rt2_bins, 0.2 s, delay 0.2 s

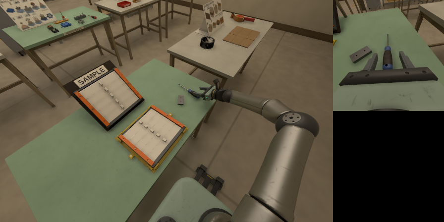R 631 445 54, 7 89 -45, 100 -8 0, 62. Base. Camera -11 197 712, 45 38 -81, 64 -77 0

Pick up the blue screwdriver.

0 126 134 116 128 128 126 110 128 128 128
